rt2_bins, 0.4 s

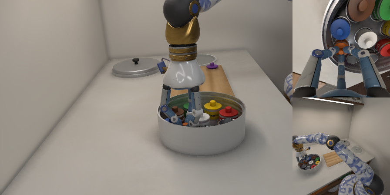R 556 381 63, 2 7 -100, -100 -9 -3, 13, tips 0 -15 147, 12 7 146, -12 8 147. Base. Camera 547 1025 388, 13 -92 -37, -99 -10 -10

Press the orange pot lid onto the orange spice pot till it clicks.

0 127 125 143 128 128 127 203 128 122 128 134 132 128 121 132 128 128 128 128
